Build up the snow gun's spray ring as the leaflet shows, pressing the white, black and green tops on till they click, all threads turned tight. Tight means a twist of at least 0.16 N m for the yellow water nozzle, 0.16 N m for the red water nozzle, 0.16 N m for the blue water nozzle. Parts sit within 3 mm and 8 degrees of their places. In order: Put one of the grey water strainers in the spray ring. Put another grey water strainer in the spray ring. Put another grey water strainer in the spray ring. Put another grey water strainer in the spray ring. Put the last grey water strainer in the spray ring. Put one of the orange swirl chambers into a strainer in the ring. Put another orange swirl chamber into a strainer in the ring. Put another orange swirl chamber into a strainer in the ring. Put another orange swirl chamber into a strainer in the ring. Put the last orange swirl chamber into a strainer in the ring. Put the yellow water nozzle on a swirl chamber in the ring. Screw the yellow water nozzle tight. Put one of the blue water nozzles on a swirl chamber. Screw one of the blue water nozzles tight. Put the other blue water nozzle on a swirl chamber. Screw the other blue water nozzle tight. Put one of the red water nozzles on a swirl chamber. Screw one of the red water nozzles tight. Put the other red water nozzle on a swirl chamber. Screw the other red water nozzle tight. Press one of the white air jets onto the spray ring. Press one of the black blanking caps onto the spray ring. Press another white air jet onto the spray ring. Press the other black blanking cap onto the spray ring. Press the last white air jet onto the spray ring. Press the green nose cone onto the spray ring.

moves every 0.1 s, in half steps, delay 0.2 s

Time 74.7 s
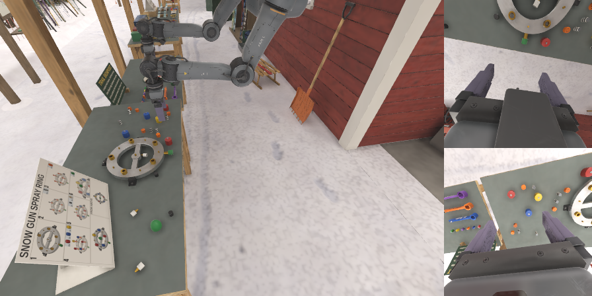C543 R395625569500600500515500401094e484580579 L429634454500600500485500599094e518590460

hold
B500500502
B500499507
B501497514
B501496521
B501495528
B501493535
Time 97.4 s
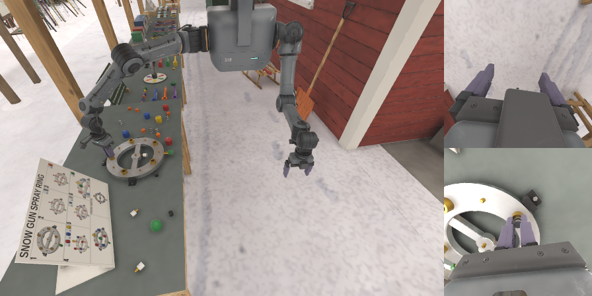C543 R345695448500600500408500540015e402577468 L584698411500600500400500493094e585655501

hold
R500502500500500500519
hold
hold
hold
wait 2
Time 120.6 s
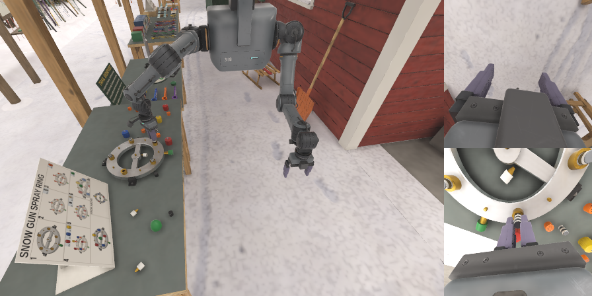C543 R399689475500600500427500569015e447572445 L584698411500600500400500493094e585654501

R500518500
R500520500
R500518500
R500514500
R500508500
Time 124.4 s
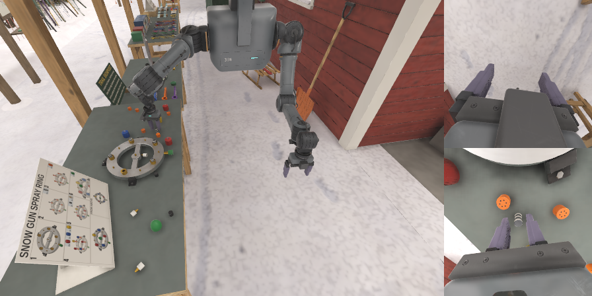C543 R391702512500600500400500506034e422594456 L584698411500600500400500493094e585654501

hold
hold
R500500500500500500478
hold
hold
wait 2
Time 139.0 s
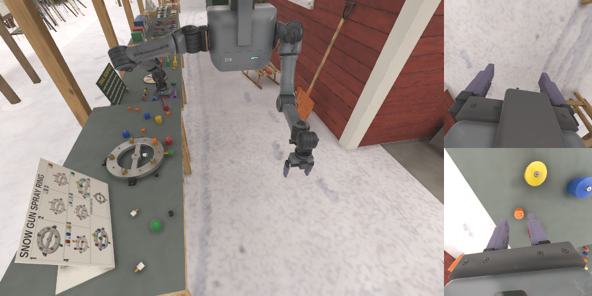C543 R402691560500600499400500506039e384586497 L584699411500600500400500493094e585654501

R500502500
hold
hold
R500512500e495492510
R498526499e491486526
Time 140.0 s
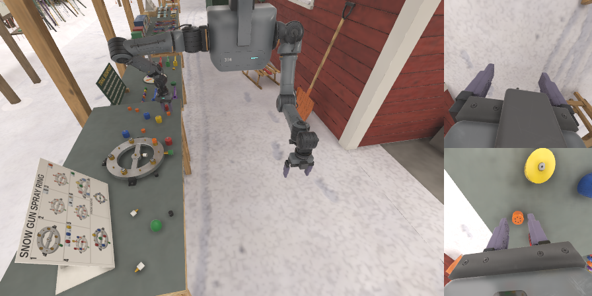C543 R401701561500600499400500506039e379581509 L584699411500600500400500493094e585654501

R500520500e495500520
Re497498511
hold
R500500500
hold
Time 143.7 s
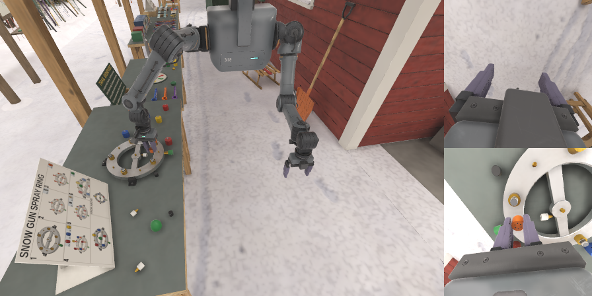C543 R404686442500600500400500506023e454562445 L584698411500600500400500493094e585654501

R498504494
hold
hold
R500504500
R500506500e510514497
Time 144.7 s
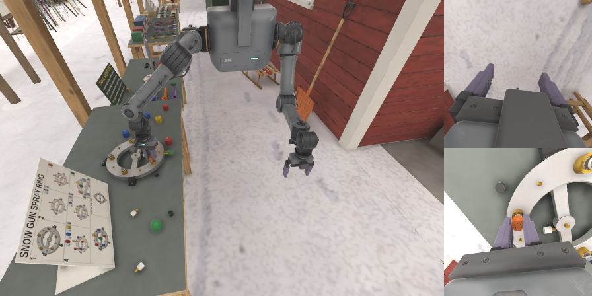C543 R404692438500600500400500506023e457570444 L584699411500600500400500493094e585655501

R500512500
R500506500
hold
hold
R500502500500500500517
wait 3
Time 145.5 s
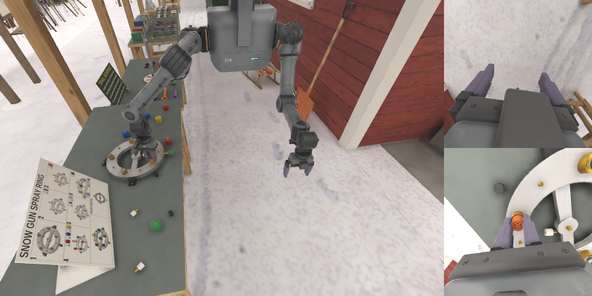C543 R404694438500600500400500506023e457572444 L584698411500600500400500493094e585655501

hold
hold
R500486500
R500462500
R498436501
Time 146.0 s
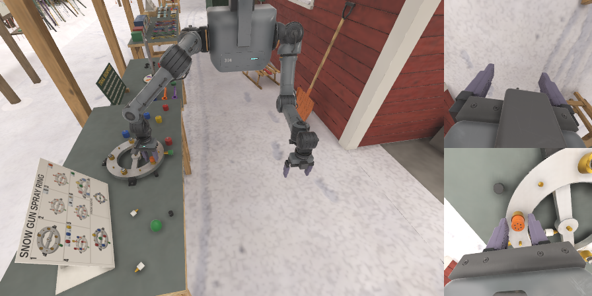C543 R404694438500600500400500506040e457572444 L584698411500600500400500493094e585655501

R497414505
R488428529
R471470565
R458504591502500499500
R454514599e444518500
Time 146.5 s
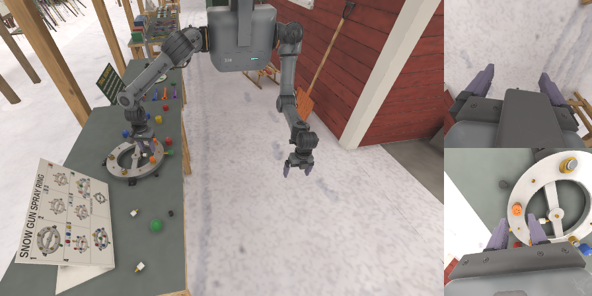C543 R403677441500600499400500506040e460560446 L584698411500600500400500493094e585655501

R454516599e435518504
R455518596
R456518598
R455516596
R457516596
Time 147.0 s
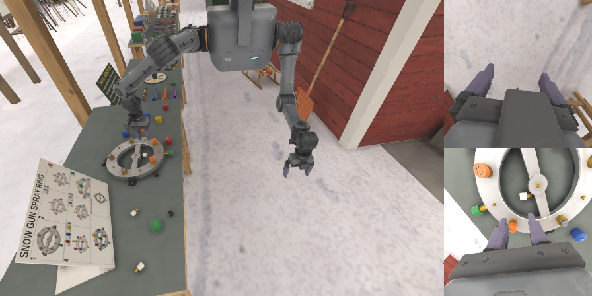C543 R391680467500600500400500506040e445565446 L584699411500600500400500493094e585655501

R456516598
R455518596
R455518596
R458518591e420526548
R460520585e427524550
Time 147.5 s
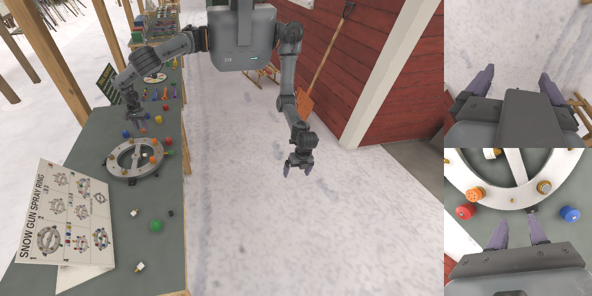C543 R378685494500600500400500506040e424575453 L584698411500600500400500493094e585654501

R469526565
R483534536
R495530512
R501516502
hold
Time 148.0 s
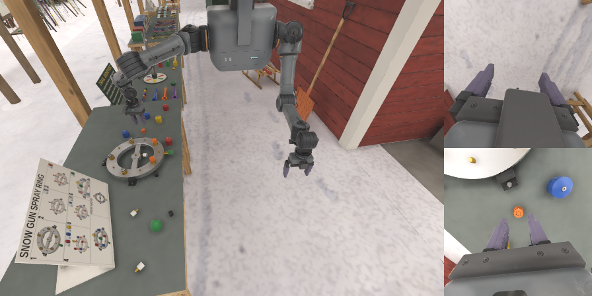C543 R369692513500600500400500506040e407582465 L583699411500600500400500493094e585654501

hold
hold
R499512498
R500526500
R500532500
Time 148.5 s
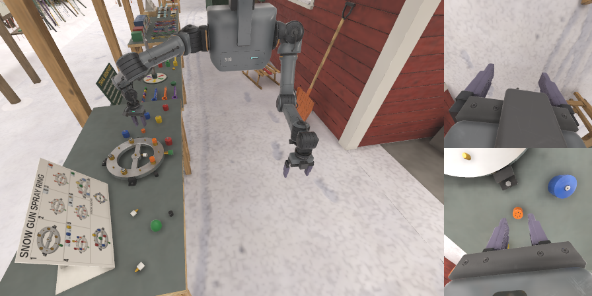C543 R369695513500600500400500506040e406584465 L584698411500600500400500493094e585654501

R500530500
R500528500
R500528500
R500524500
R500518500
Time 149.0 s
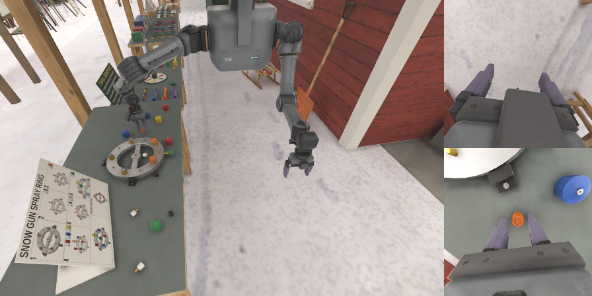C543 R369703514500600500400500506040e405588467 L584698411500600500400500493094e585654501

R500510500
R500504500
hold
hold
R500500500500500500480
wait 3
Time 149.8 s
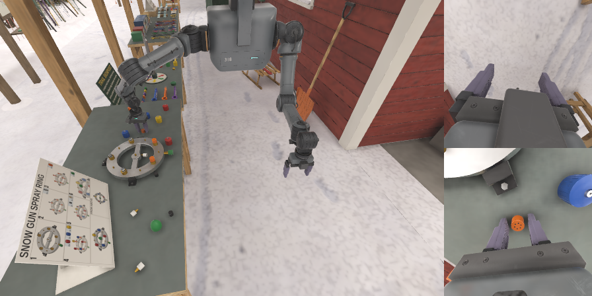C543 R369706514500600500400500506040e404590468 L584698411500600500400500493094e585654501

hold
hold
R499496498
R499476496
R499452488500500500496
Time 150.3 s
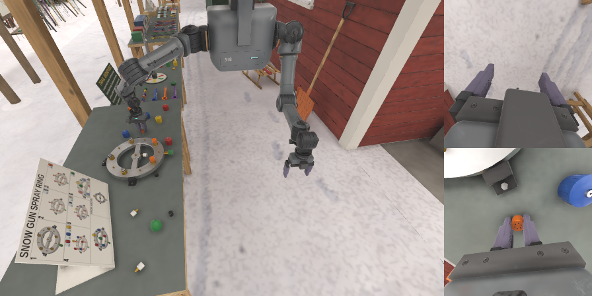C543 R369706514500600500400500506023e404590468 L584698411500600500400500493094e585654501

R492438467
R487436441
R484448417
R481464406
R481476408
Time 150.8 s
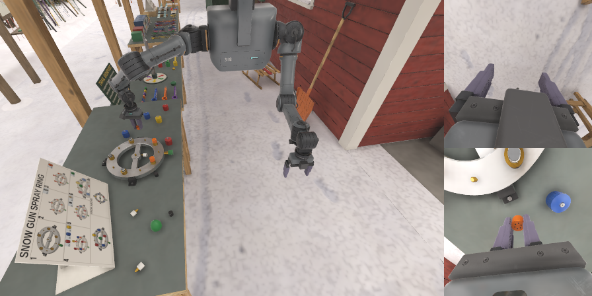C543 R367692504500600500400500506023e409582462 L584699411500600500400500493094e585654501

R482486418
R486500437
R492512459
R497512482
R499504496
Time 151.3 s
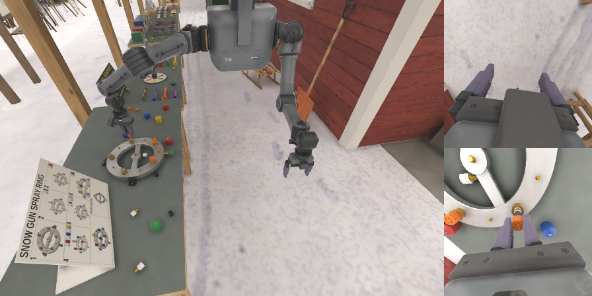C543 R363688482500600500400500506023e417576457 L584698411500600500400500493094e585654501

hold
hold
R501502502
R499506502
R499510502
R500514500
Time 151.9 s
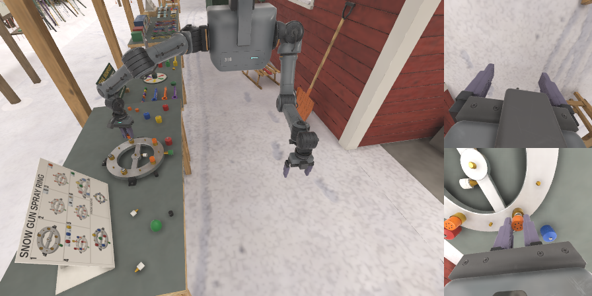C543 R363689481500600500400500506023e417576457 L584698411500600500400500493094e585654501

R500516500
R500514500
R500512500
R500512500
hold
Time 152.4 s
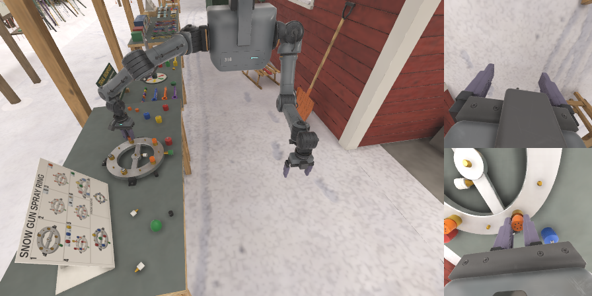C543 R362693481500600500400500506023e416579457 L584698411500600500400500493094e585654501

hold
R500502500500500500517
hold
hold
hold
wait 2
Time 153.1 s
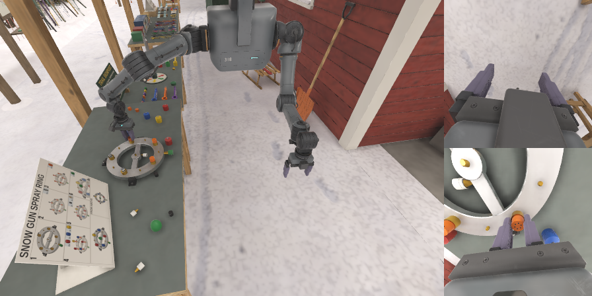C543 R362694481500600500400500506033e416580457 L584699411500600500400500493094e585654501

R500494500
R500476500e501478498
R501456502
R496446522
R489450547
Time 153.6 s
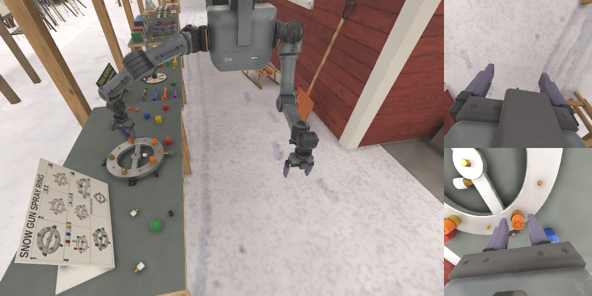C543 R362692481500600500400500506040e416578457 L584699411500600500400500493094e585654501

R483472576
R479496594
R480506602
R479506600
R477506600
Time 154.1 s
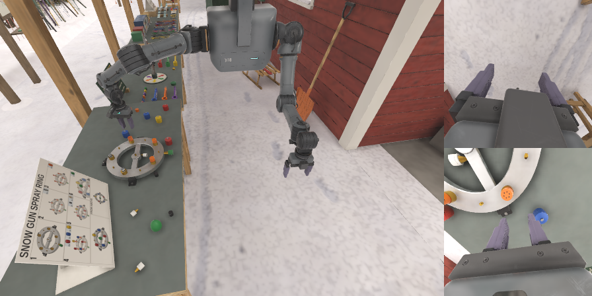C543 R359683496500600500400500506040e411574461 L584698411500600500400500493094e585655501

R477508600
R479508600
R479506600
R479506598
R477506600
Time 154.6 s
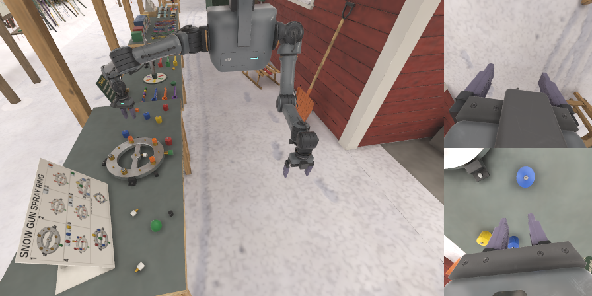C543 R352685527500600500400500506040e393581480 L584698411500600500400500493094e585655501

R479506600
R479506600
R477506598
R479508598
R481512591
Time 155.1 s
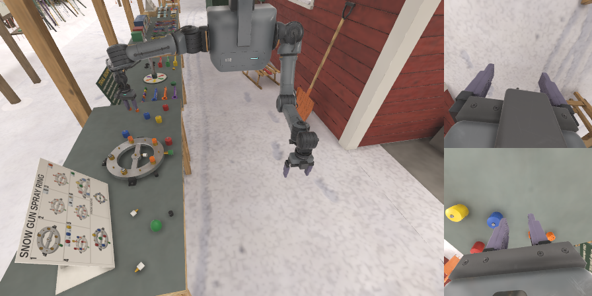C543 R346687552500600500400500506040e383583498 L584698411500600500400500493094e585655501

R483518578
R489528549
R494532523
R498522507
hold
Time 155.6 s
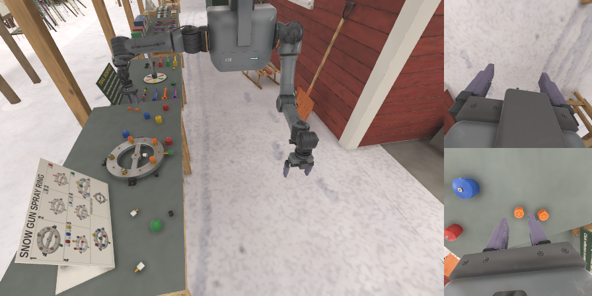C543 R341692574500600500400500506040e377582525 L584699412500600500400500493094e585655501

hold
hold
R500514500
R500526500
R501530498
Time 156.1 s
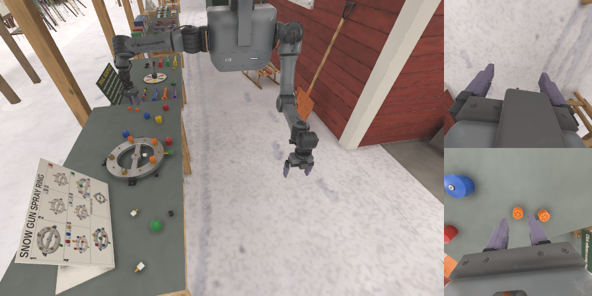C543 R341694575500600500400500506040e377582525 L584698411500600500400500493094e585655501

R501530498
R500530500
R500530500
R500526500
R500518500
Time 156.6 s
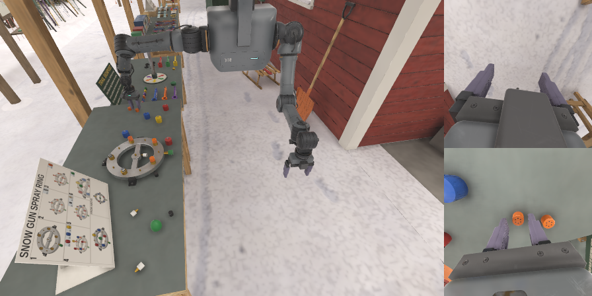C543 R341702575500600500400500506040e377583531 L584698411500600500400500493094e585655501

R500510500
hold
hold
hold
R500500500500500500480
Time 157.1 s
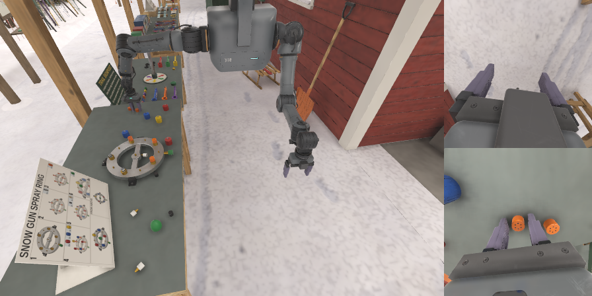C543 R341706575500600500400500506040e378584534 L584698411500600500400500493094e585655501

hold
hold
hold
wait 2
R500490492
R501474475500500500496
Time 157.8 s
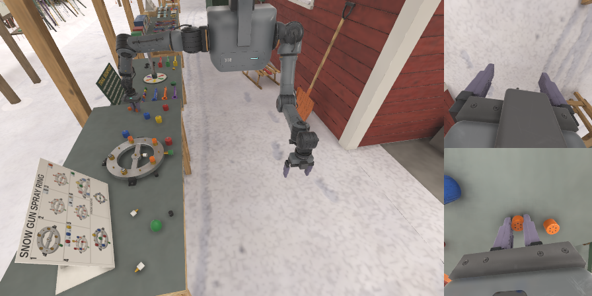C543 R341706575500600500400500506024e378584534 L584698411500600500400500493094e585655501

R501468448
R501470418
R502474399
R504478393
R504480393
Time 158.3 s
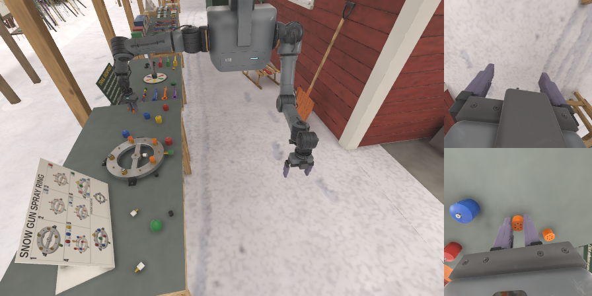C543 R342699558500600500400500506024e379582513 L584699411500600500400500493094e585655501

R502482393
R503484391e528478423
R504484393
R504484393
R502486393
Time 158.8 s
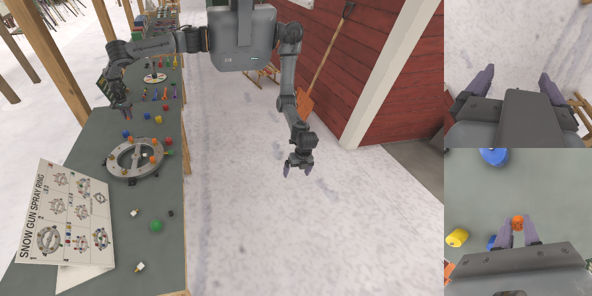C543 R343694531500600500400500506024e385579493 L584699411500600500400500493094e585655501

R502486393
R503486391
R503486391
R503486391
R503488391
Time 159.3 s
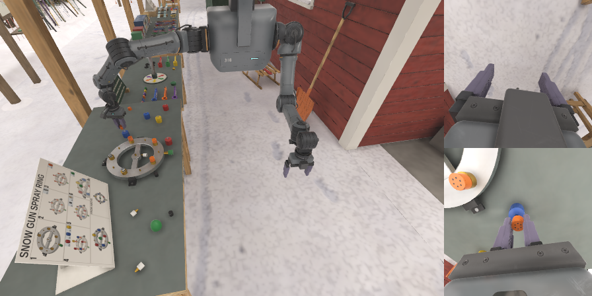C543 R344690501500600500400500506024e395573477 L584698411500600500400500493094e585655501

R502490391
R502490391e521488479
R503492391e516490485
R502496393
R502500401
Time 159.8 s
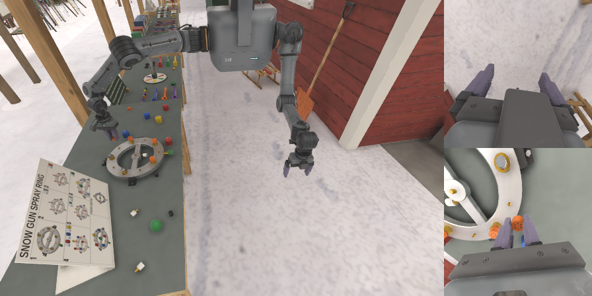C543 R345686470500600500400500506024e403569468 L584698411500600500400500493094e585655501

R504506420
R501518446
R500518471
R501508489
hold
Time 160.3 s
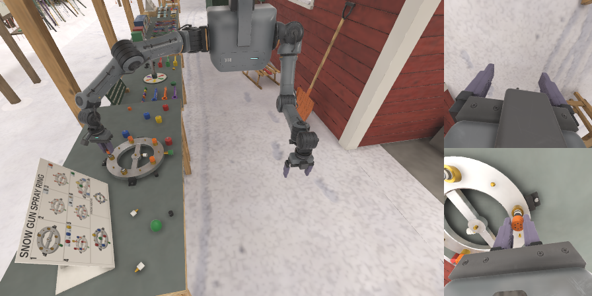C543 R346689449500600500400500506024e405573466 L584698411500600500400500493094e585655501

hold
hold
R498504501
R496506501
R498510501
R500512500
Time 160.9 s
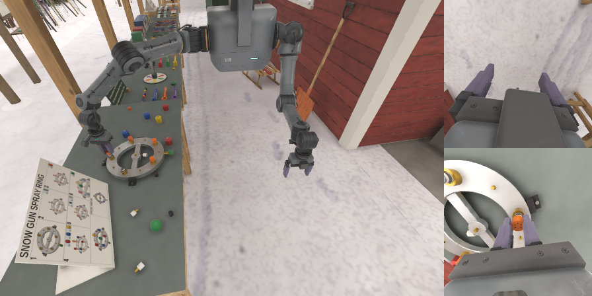C543 R346689448500600500400500506024e405574466 L584698411500600500400500493094e585655501

R500514500e502518499
R500516500e503524497
R500514500e504520499
R500510500e502514499
R500506500
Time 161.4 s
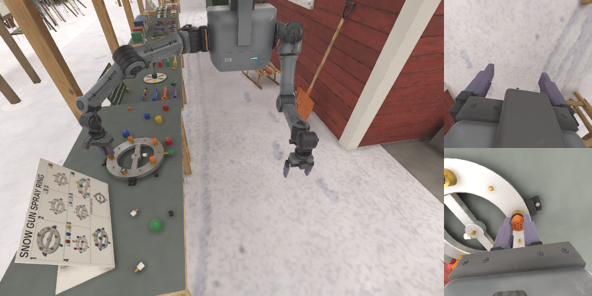C543 R345693448500600500400500506024e404578466 L584698411500600500400500493094e585654501

hold
hold
R500502500500500500516
hold
hold
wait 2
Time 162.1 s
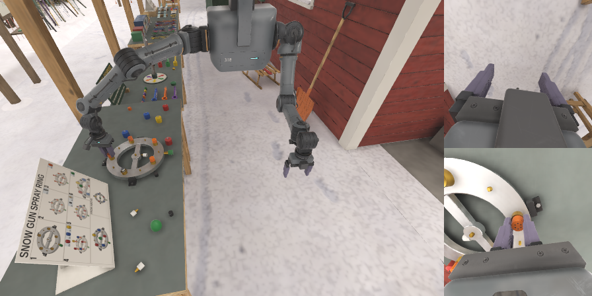C543 R345694448500600500400500506024e405580466 L584699411500600500400500493094e585655501

hold
R500496500
R500476500
R499454504
R497444526
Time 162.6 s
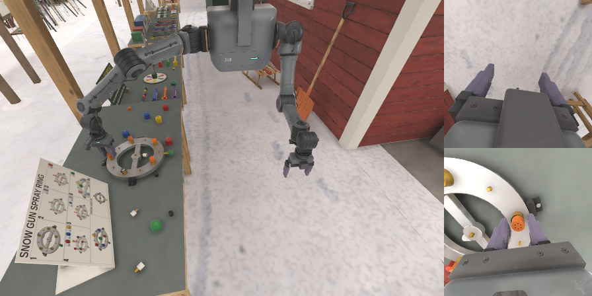C543 R345694448500600500400500506040e405580466 L584698411500600500400500493094e585655501

R493450554
R489472578
R486494596
R485504606
R485506606
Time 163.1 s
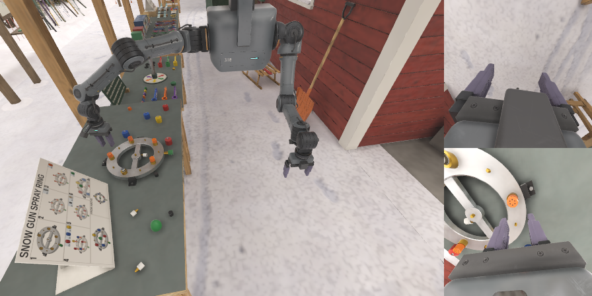C543 R344682459500600500400500506040e406570465 L584698411500600500400500493094e585655501

R485504604
R486504602
R487504604e467504537
R487504604
R484504603
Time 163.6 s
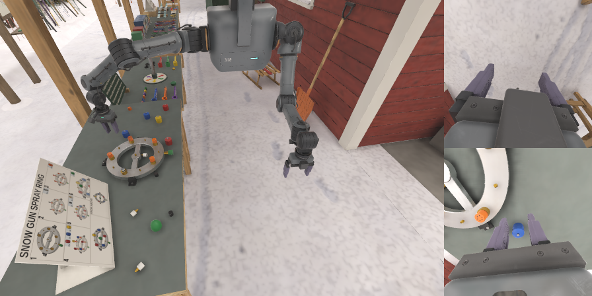C543 R339683491500600500400500506040e397572474 L584698411500600500400500493094e585655501

R484504603
R487504604
R487504604
R485504604
R485502604
